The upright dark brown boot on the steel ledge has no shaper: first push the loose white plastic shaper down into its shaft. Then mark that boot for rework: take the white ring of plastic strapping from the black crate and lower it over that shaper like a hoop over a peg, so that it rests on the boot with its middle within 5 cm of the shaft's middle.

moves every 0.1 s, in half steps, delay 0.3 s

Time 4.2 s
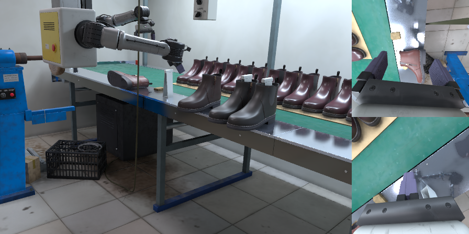C514 R510557737550586510520500402000e496521651 L452516758513599493411509456094e377490800

R493456488498466501540
R475460476498466501540
R459466465499464503540
R450472454499464503532
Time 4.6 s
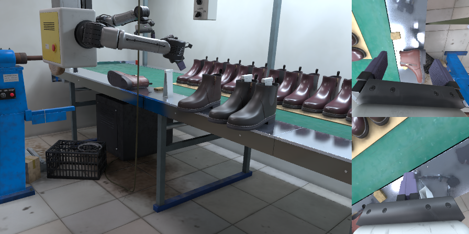C514 R512552738548586516530500405000e498517649 L452516758513599493411509456094e377490800

R445476447501464502500
R445478447499466503500e506486441
R450482454499468503500e504484446
R464484465499474503500
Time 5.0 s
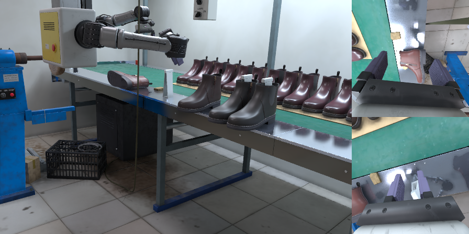C514 R504543730541587528557500418036e500514638 L452516758513599493411509456094e377491800

R477490477498482501500
R489494489498490501500
hold
hold
